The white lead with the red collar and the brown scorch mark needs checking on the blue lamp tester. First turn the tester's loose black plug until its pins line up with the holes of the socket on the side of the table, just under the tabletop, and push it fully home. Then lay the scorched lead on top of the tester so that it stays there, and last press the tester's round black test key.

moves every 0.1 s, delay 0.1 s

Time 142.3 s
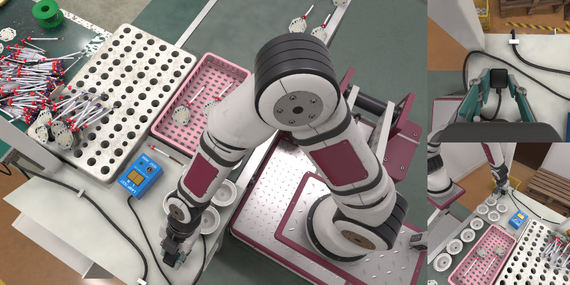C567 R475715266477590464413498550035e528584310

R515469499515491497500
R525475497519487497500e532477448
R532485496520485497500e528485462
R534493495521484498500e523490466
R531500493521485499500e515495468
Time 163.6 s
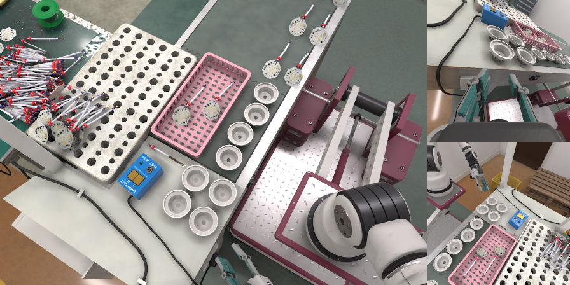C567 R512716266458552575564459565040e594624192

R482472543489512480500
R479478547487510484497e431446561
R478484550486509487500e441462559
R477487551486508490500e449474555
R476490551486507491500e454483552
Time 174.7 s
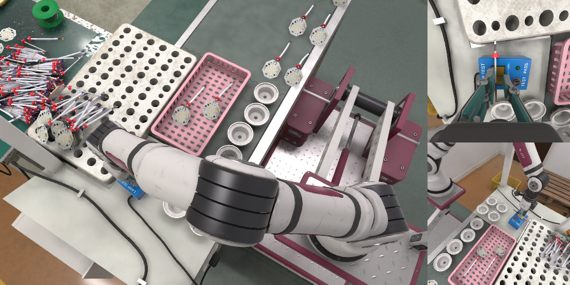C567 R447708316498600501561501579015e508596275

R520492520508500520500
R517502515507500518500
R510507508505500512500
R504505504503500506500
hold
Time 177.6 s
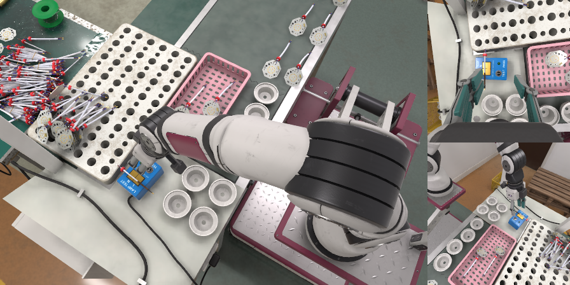C567 R460686323468594513559509580070e536575277

R506490499
hold
hold
hold
R501498500
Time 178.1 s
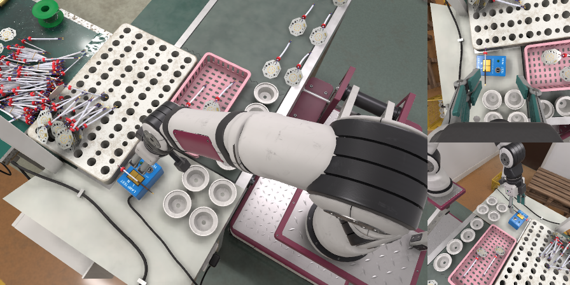C567 R462683322468594513560509580070e541573276

hold
hold
hold
hold
hold
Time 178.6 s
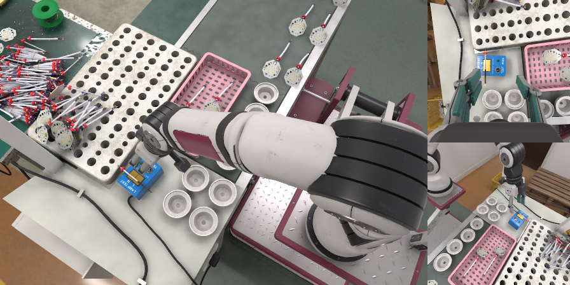C567 R462683322468594513559509580070e541573276

done
